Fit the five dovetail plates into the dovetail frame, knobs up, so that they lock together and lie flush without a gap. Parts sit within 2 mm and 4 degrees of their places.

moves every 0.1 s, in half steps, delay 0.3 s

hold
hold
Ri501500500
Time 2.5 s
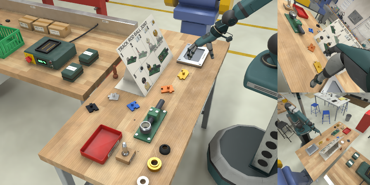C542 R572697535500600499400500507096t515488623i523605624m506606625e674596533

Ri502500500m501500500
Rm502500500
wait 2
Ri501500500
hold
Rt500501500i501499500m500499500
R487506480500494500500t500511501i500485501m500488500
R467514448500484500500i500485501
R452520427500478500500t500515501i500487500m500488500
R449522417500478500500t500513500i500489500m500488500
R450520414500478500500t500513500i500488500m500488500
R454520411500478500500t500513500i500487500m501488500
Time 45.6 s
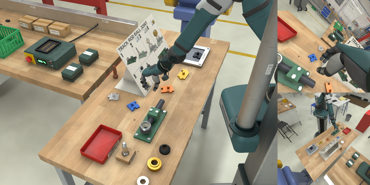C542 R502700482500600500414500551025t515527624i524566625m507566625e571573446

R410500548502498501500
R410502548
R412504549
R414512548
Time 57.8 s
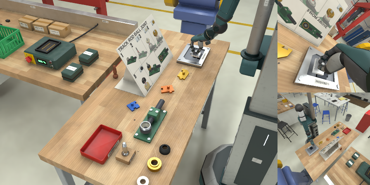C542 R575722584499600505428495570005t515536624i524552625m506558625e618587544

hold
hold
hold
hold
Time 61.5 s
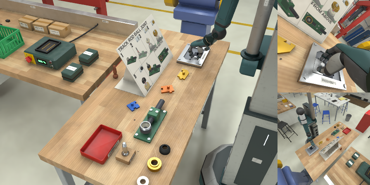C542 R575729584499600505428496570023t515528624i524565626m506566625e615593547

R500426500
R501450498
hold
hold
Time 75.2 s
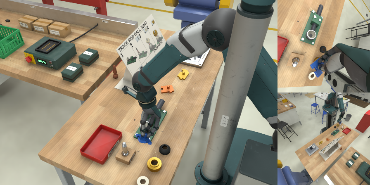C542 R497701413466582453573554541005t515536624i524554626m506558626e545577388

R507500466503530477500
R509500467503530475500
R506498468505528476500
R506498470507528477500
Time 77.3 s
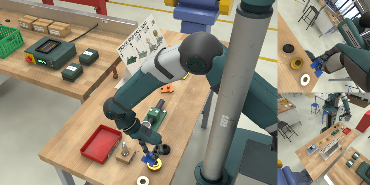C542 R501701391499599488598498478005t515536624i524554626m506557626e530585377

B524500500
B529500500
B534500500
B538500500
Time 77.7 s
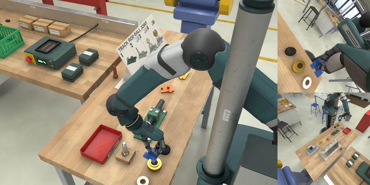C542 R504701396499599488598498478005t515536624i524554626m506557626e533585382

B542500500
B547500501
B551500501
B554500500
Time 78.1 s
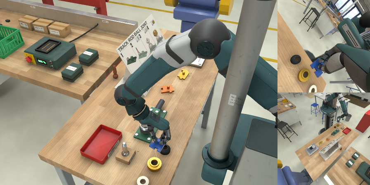C542 R510701408499599488598498478005t515536624i524554626m506557626e539585394

B558500500
B561500500
B564500501
B567500501
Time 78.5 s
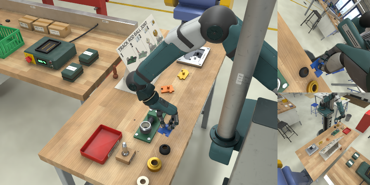C542 R520701427499599488598498478005t515536624i524554626m506557626e549585413

B569500501
B571500500
B573500500
B575500500
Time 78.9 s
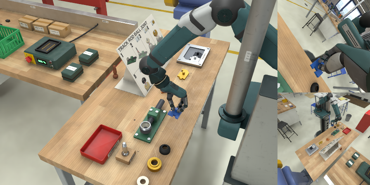C542 R532701450499599488598498479005t515536624i524554626m506557626e561585437

B576500500
B576500501
B577500501
Rt498508497 B577500501
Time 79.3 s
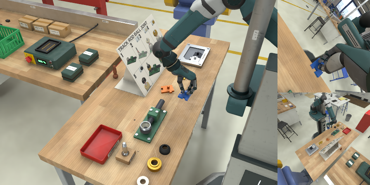C542 R546701478499599488598498479005t515536624i524554626m506557626e575585464

B577500500
B576500500
B576500500
B575500501
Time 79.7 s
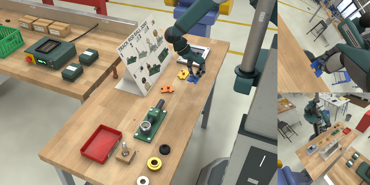C542 R561701507499599488598498479005t515536624i524554626m506557626e590585493

B573500501
B571500501
B569500500
B566500500
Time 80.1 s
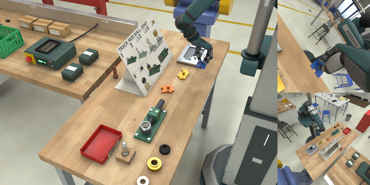C542 R576701535499599488598498479005t515536624i524554625m506558626e605585522

B563500500
B561500501
B558500501
B554500500
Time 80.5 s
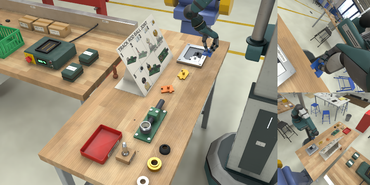C542 R589701561499599488598498479005t515536624i524554625m506558626e618585548

B550500500
B546500500
B542500500
B538500500
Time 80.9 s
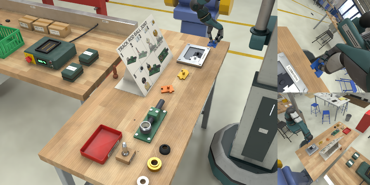C542 R600701583499599488598498479005t515536624i524554625m506558626e630585570

B533500500
B528500501
Rt500508497i499498499m500493496 B523500500
B519500500
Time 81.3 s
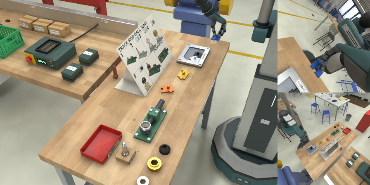C542 R609701600499599488598498479005t515536624i524554625m506558626e638585586

B514500500
B509500500
B504500501
B501500509
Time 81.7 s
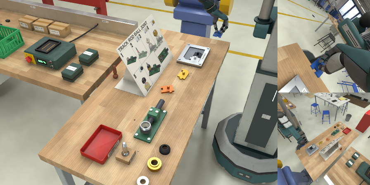C542 R613701609499599488598498479005t515536624i524554625m506557625e643585595

B500500522
B500500532
B500500529
hold
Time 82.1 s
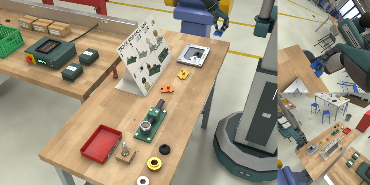C542 R614701610500599488598498480005t515536624i524554625m506557625e643585597

hold
hold
hold
hold
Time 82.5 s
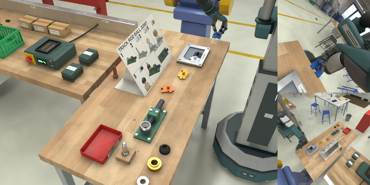C542 R610701603501599488599498487005t515535624i524554625m506557625e641585593

R500500500500500500500 B499500500
B492500496
B483500492
R500498496 B480500490
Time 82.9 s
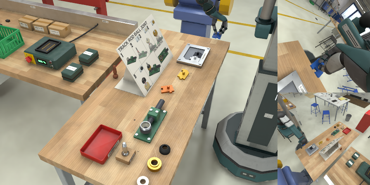C542 R610701604500599488599498487005t515535624i524554625m506557625e641585593

B487500494
hold
hold
hold
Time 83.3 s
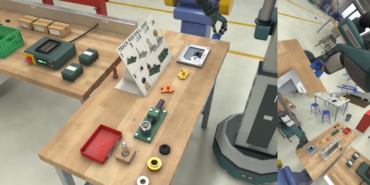C542 R609701600500599488599498485005t515535624i524554625m506557625e639585589

hold
R471524508
R445550519502502501500
R432562525
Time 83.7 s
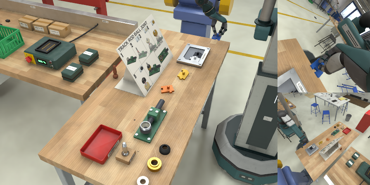C542 R609701600500599488599498485005t515535624i524554625m506557625e639585588

R433560523502502501500
R440562521
R448562518501502503500
R468556511
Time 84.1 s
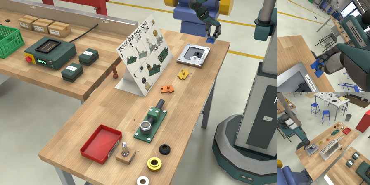C542 R599709603500599488599498484005t515536624i524554625m506557625e632596590

R488544504
R500528500
R502518501
hold
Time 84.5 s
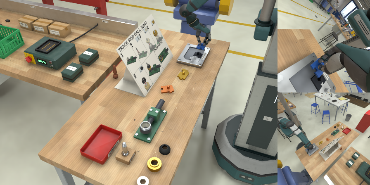C542 R589722607500599489599498483005t515536624i524554625m506557625e625613593

R500504500
hold
hold
hold
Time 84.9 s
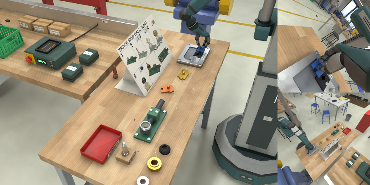C542 R589726607500599489599498483005t515536624i524554625m506557625e624617593

R500498504
R501500507498500499500
hold
hold
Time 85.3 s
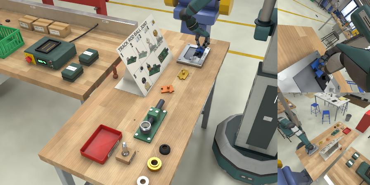C542 R589727607500599489599499483005t515536624i524554625m506557625e624617593

hold
hold
R500498500
hold
hold
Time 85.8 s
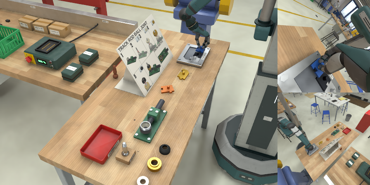C542 R589727608500599489599498483005t515536624i524554625m506557625e625617594

hold
R500502500
R500504500
R500506500
R502504501
R500502500
R498502499
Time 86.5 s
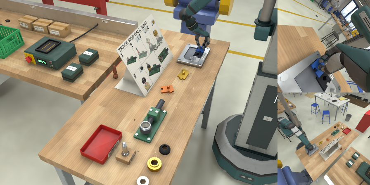C542 R589727608500599489599498483005t515536624i524554625m506557625e624618594

hold
R501502498t501509498i500499500
hold
R503502499
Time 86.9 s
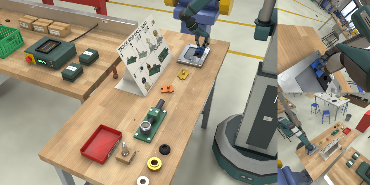C542 R589728608500599489599498483005t515536624i524554625m506557625e624618594

R502504501
R502506501
R502506501
R500506500
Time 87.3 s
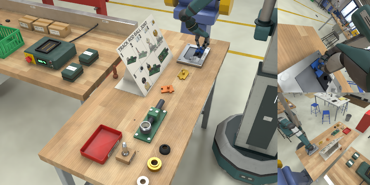C542 R589728607500599489599498483005t516536624i524554626m506557625e624619594

R500504500
R502502501
hold
hold
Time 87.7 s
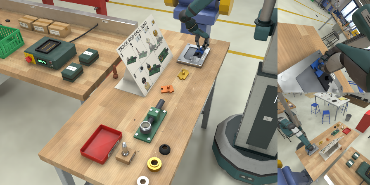C542 R589730608500599489599498483005t516536624i524554626m506557625e624620594

hold
Rt500504499m500497499
Rt500499500i500499500m500499500
Rt500498500i500502500m500502500
R500502500t500496500i500505500m500504500
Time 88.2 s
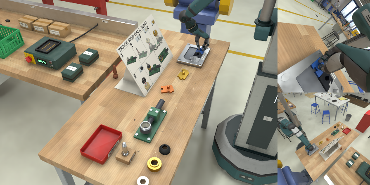C542 R589730608500599489599498483005t515536624i524554626m506558625e624620594

Rt500495500i500507499m500506499
R500500500t500495500i500510500m500506500
Rt500498500i500506500m500502500
Ri499503500
R500494500t500497500i499503500m500502500
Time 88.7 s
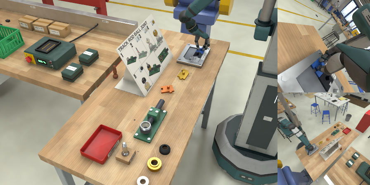C542 R589730608500599489599498483015t515531624i524559625m506562625e624620594

R500484500
R500468500
R500452500
R500436500
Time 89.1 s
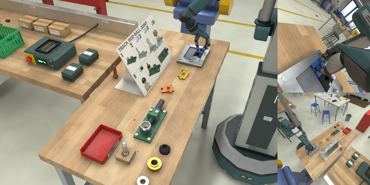C542 R589729608500599488599498483021t515529624i524565625m506565625e624620594

R501426498501500498500
R503438499
R502468501
R502492501
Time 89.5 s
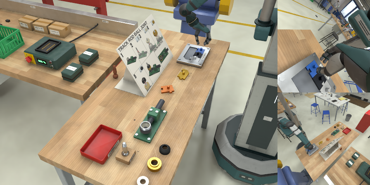C542 R589718608500599489599498483025t515527624i524567625m506566625e626612593

hold
R500500500500500500500
R498500499 B498500499
B492500499
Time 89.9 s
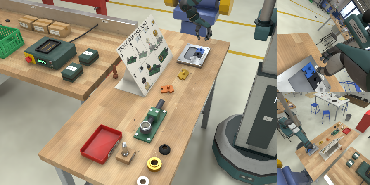C542 R589712608500599489598498483025t515527624i524567625m506566625e628607593

R501500498 B484500499
B474500498
B466500497
B458500497
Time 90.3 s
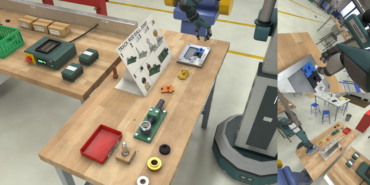C542 R588712606500599488598498483025t515527624i524567625m506566625e627607591

B451500496
R499500497 B444500496
B439500496
B435500496
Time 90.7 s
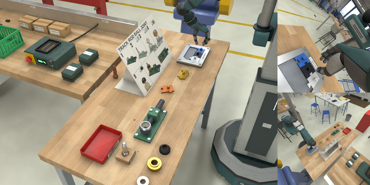C542 R582712593500599489598498482025t515527624i524567625m506566625e622607579

B431501495
B429501495
B428500497
B428500498
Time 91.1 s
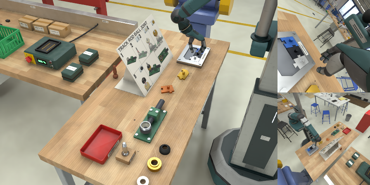C542 R572712570500599489598498481025t515527624i524567625m506566625e612607557

B429500496
B431500496
B435500497
B440500496
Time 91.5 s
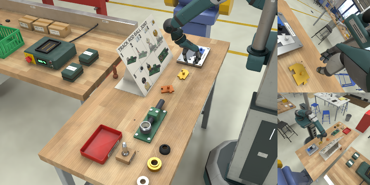C542 R560712543500599489598498480025t515527624i524567625m506566625e600607530

B446500496
B452500497
B459500498
B467500498
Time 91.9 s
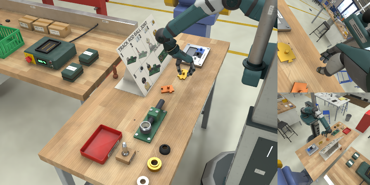C542 R549712520500599489598498479025t515527624i524567625m506566625e588607506

B475500498
B484500499
B493500500
hold
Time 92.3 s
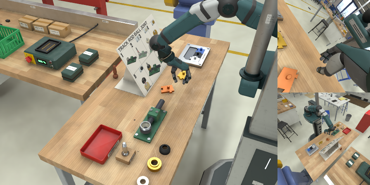C542 R542712506500599489598498478025t515527624i524567625m506566625e580607490

hold
hold
hold
hold
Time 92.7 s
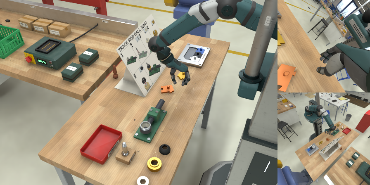C542 R541712504500599489598498478025t515527624i524567625m506566625e579607487

hold
R513500544499510502500
R526500586499520502500
R534500608499524502500
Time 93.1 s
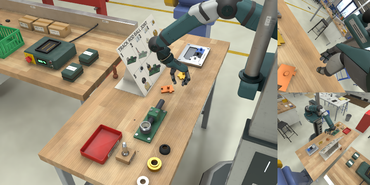C542 R541712503500599489598498478025t515527624i524567625m506566625e579607487

R532500608501524503500
R530500604501524503500
R528502602501522503500
R527516599501520503500
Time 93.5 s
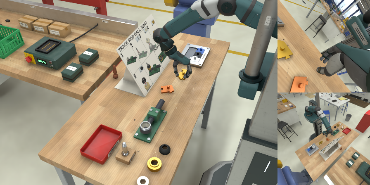C542 R546712521497599488594499465025t515527624i524567625m506566625e582608496

R525532589501518503500
R518546563502514501500
R510552534
R502544512502502501500
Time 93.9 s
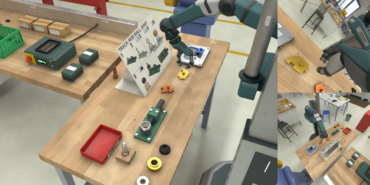C542 R552714543493599489587501451025t515527624i524567625m506566625e588615509

R499528502
hold
R499502497
R499500497500500500500
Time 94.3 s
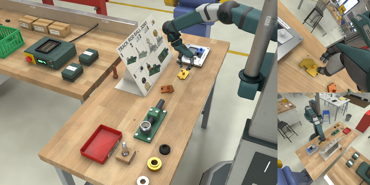C542 R555724550492599490584501446025t515527624i524567625m506566625e590628515

hold
hold
R503512503
R503526508500502500500
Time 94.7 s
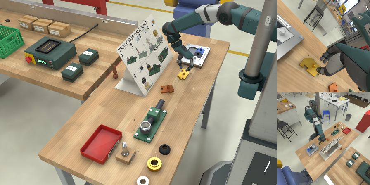C542 R554725550492599490584501446025t515527624i524567625m506566625e590629515

R502532505
R499530502t500506500i500495500m500495500
R500524500
R501518498i500495500m500495500
